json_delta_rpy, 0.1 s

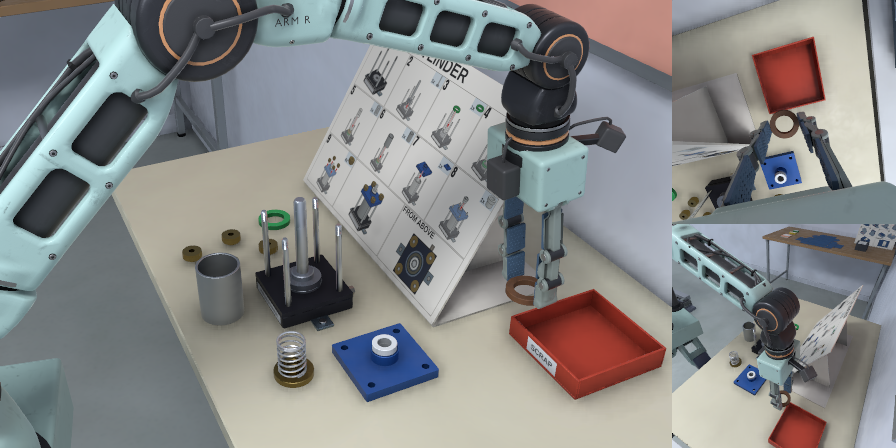R 630 133 918, 9 2 -100, 22 -97 0, 48. Base. Camera 256 -566 1474, 17 83 -54, 98 -21 -1

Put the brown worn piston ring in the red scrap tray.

{"arm": {"position": {"x": 17.6, "y": -2.3, "z": -9.5}, "grip": 0.28}}
